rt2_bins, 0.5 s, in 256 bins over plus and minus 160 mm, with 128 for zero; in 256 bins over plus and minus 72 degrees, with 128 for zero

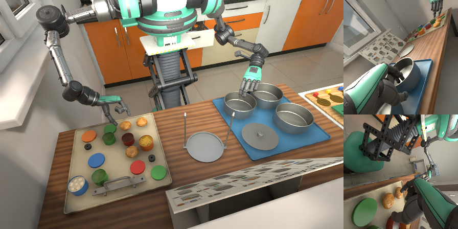R 383 -361 65, 42 26 -87, -50 87 2, 39, tips 15 10 124, 15 83 125, 6 44 74, -10 40 66, -22 39 60. L 437 229 49, 22 -25 -94, -63 70 -33, 31, tips 15 -24 125, 24 -69 126, 6 -70 125, -10 -40 66, -21 -39 60. Base. Camera 987 -325 624, -68 22 -70, 35 94 -5

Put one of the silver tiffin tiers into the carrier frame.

0 128 128 127 128 128 129 153 128 128 128 128 128 128 128 128 128 128 128 128 128 128 128 128 128 128 128 128 128 192 128 124 128 129 132 129 128 131 128 128 128 128 128 128 128 128 128 128
